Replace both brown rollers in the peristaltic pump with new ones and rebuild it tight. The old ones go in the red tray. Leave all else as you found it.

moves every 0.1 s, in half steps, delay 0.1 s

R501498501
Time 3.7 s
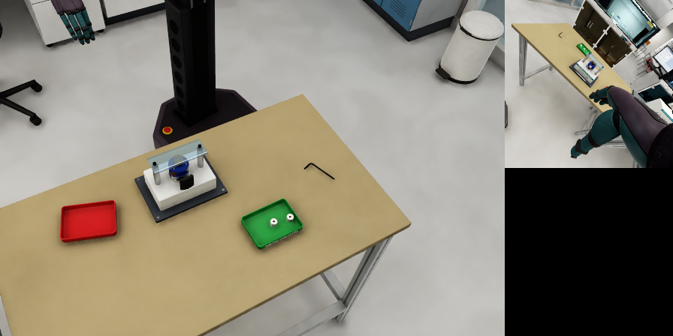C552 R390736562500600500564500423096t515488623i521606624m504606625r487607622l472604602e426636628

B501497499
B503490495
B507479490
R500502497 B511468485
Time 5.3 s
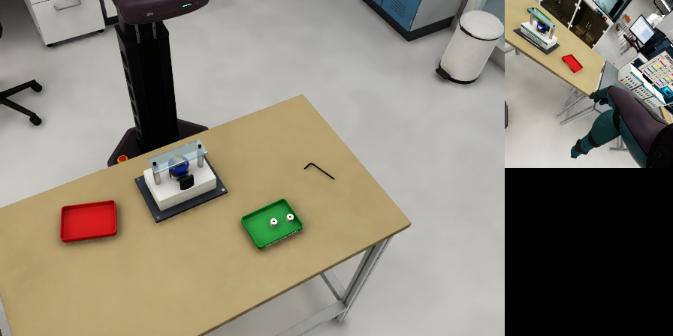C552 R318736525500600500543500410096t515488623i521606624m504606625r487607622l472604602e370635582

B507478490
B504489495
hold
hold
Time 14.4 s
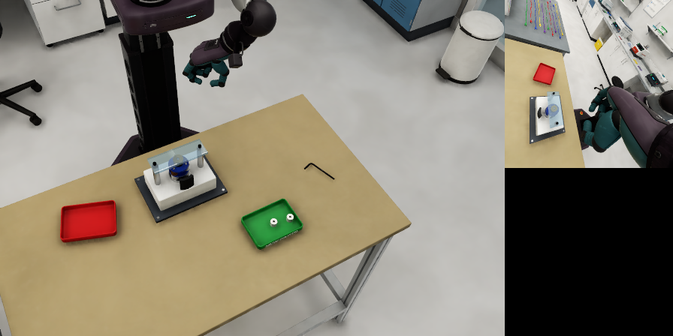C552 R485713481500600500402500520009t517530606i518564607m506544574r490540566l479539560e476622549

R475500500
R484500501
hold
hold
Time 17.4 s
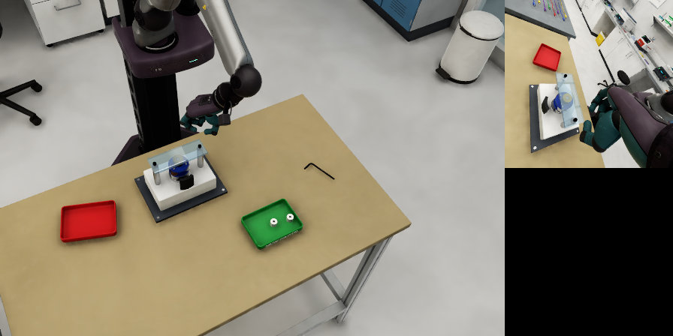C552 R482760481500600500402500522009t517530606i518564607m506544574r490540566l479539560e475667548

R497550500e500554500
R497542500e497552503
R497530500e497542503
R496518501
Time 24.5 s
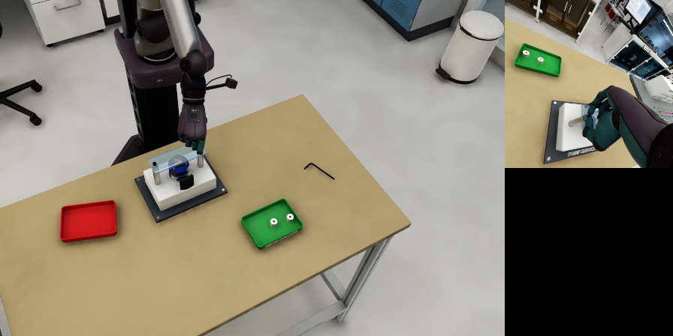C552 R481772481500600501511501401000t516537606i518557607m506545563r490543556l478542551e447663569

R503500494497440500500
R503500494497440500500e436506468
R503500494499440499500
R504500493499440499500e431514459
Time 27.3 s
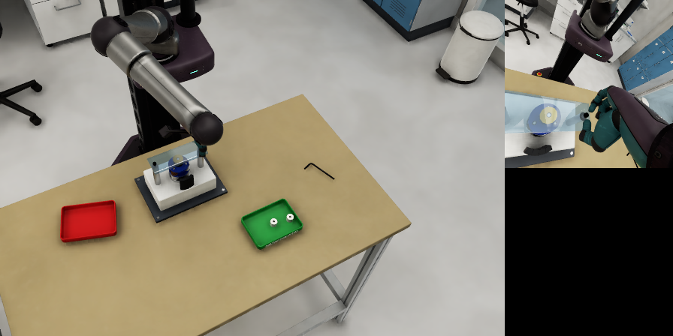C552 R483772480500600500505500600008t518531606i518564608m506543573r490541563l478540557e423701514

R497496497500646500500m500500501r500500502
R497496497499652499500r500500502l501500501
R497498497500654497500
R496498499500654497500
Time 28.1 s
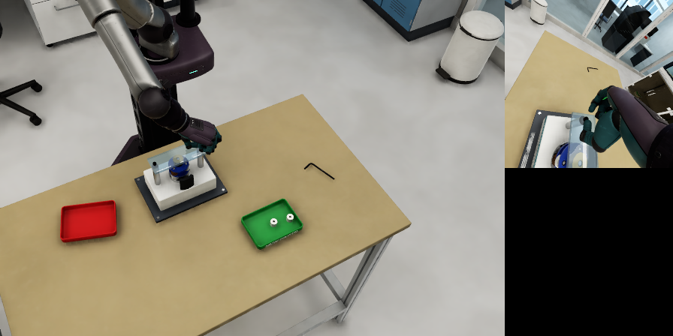C552 R482772479499600501599501490008t517530606i518564608m506543574r490541566l479539560e413676545

R494502503499624499500t501500500
R494500503497608500500
R496498501497588500500
R496496501497570500500e582474553
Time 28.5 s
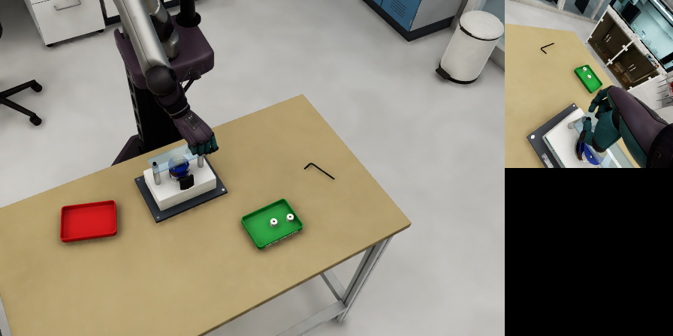C552 R482773480499600502570502429008t518530606i518563608m506543574r490541566l478539560e430666559

R497496503497556500500
R497496503497550500500i499500500
R499496501497548500500
R499496501499548499500
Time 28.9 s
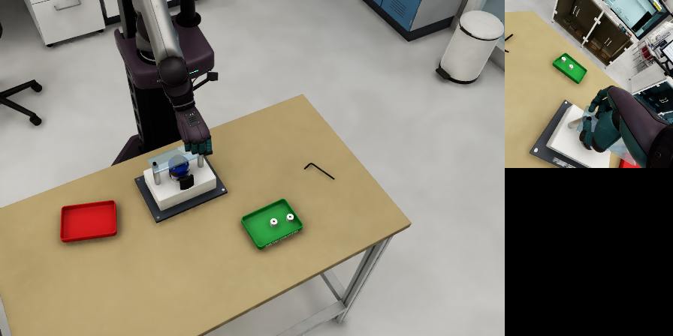C552 R481773480500600501544501410008t518530606i518564608m506543574r490541566l478539560e441663565

R499496501499548499500
R497496503500550500500
R497496503500552500500
R499496501500554500500
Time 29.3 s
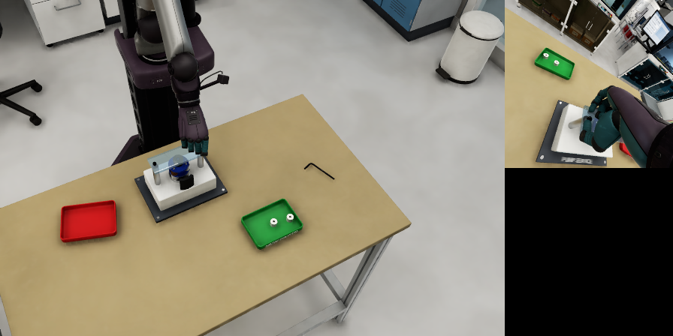C552 R481772480500600501519501402008t518530606i518564608m506543574r490541566l478539560e450663570

R499498501499556501500
R499498501499560501500e540506506
R499498501499582501500
R499498501500612500500
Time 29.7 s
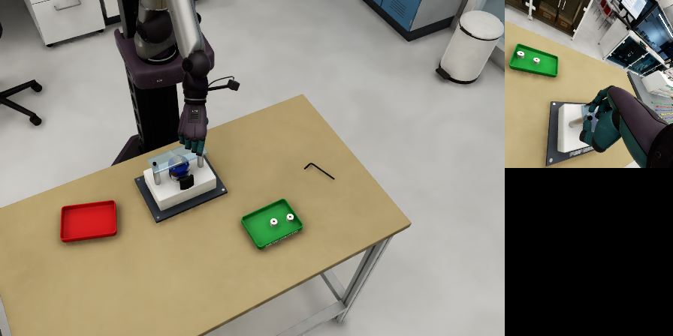C552 R481772480500600501487501401008t518530606i518564608m506543574r490541566l478539560e457664571

R500498503497636500500
R501498504499648501500
R501498507499652501500
R501500507500652500500
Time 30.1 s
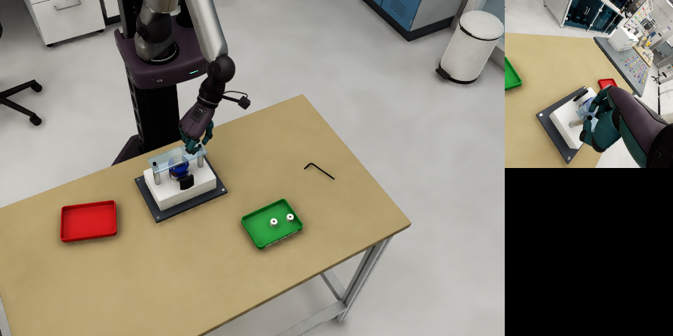C552 R481772480500600500424500435008t518530606i518564608m506543574r490541566l478539560e472670565

R504502507501652499500
R504502507501652499500
R506502506504654499500
R506502503504648499500
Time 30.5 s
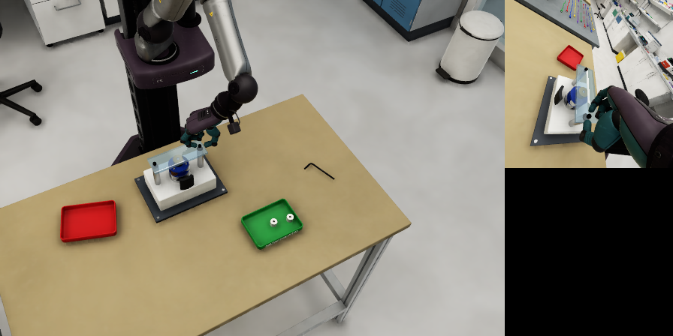C552 R481772481500600498401500514008t518530606i518564608m506543574r490541566l478539560e485681553

R504502501504610499500
R501500501503564497500
R499500501
hold
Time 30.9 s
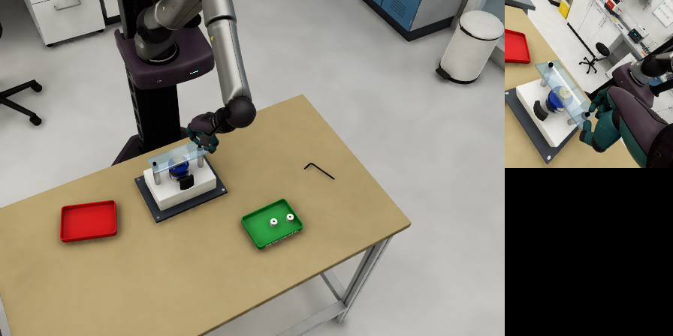C552 R482772481499600499425500566008t518530606i518564608m506543574r490541566l478539560e488687545

hold
hold
Rt500505500i501495500
hold
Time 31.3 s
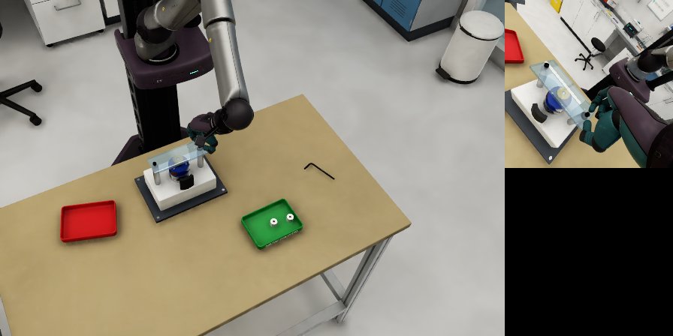C552 R482772481500600500426500567008t518531606i518563608m506543574r490541566l478539560e488687544

Ri501495500
Ri500500499
Rt500501500i500501499
Rt500498500i500499500
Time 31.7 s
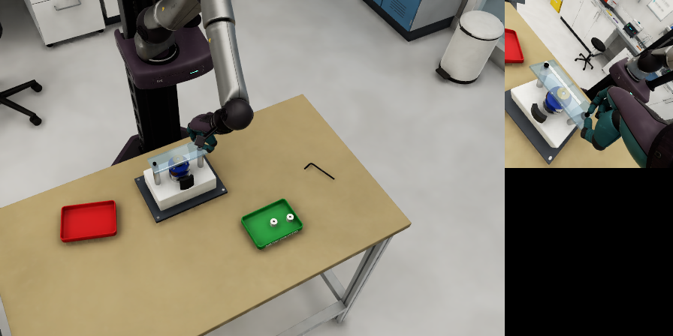C552 R482772481500600500426500567002t518535606i518561608m506543574r490541566l478539560e488687544

Rt500499499i500496499l500500499
Rt500503497i501493497m500500497r500500497l501501498
Rt501507496i502490495l501501497
Rm500500497r500500497
Rt501505498i502490495m500500497r500500497l500500498
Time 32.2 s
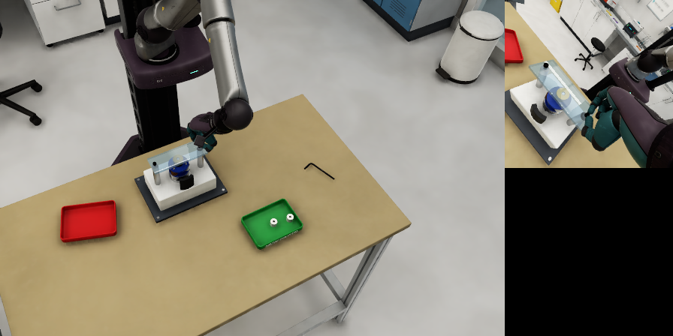C552 R482772481500600500426500567000t518539604i519558608m506543570r490541563l479540557e488687544

Rm500500497l500500498
R499498499500478500500m500500497r500500497l500500498
R499500499500434500500m500500497l501501498
R496500499499390499500m500500497r500501497l501501498e480450562
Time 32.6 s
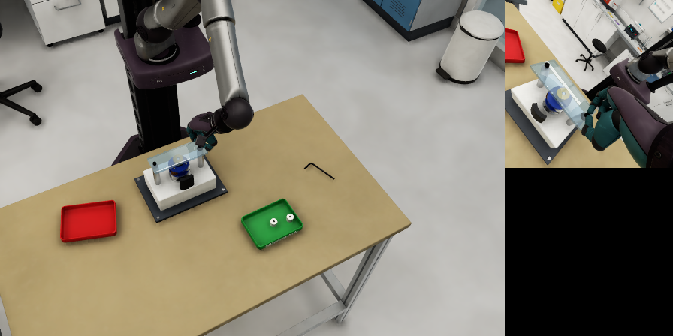C552 R482772482500600500419500559000t518539604i519559608m507543567r490541560l479540554e488686546

R494498497499362499500m500500497l500501498
R494498497500350500500m500501498r500501498l500500498
R496498496499346501500m500501498r500501498l500501498
R497498494499344501500m500501499l500501499
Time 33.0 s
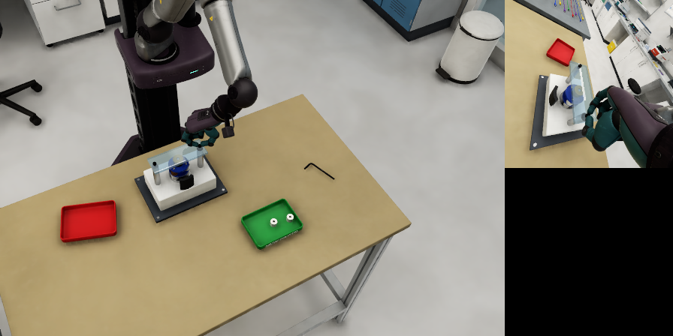C552 R481772481501600500401501486000t517538604i519558608m507544564r490542557l479541551e480675559

R499498496499344501500m500501499r499501499
R500498497499344501500t502508497
R499500499500346500500
R500500500499360499500
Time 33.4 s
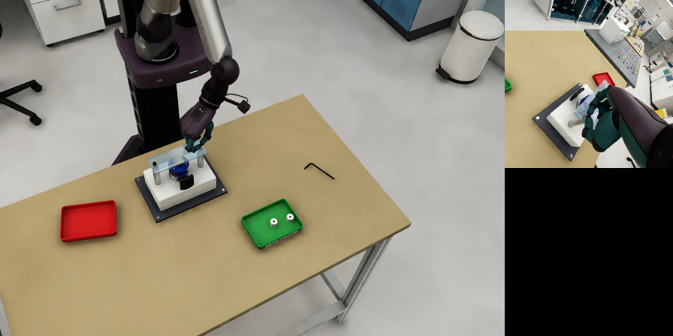C552 R480772481500600501446501416000t517536605i519556607m506545563r490542556l478542551e465666569

R500498500497388500500
R500500500497414500500
R500500500497432500500t503510495i501492497
R499500499499440499500
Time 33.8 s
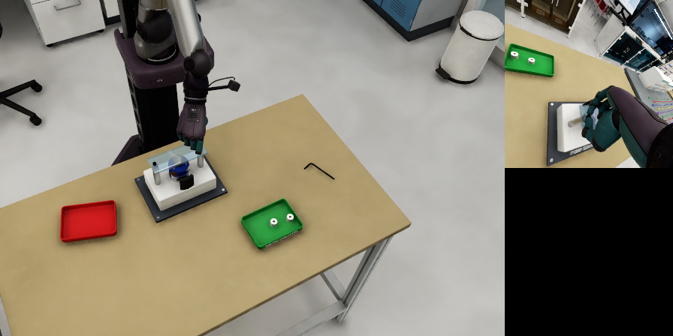C552 R480772480500600501500501400000t517537605i520556607m506545563r489542556l478542551e454663571

R499500499500442500500
R499500499500444500500
R499500499499444501500e448502476
R499500499500446500500
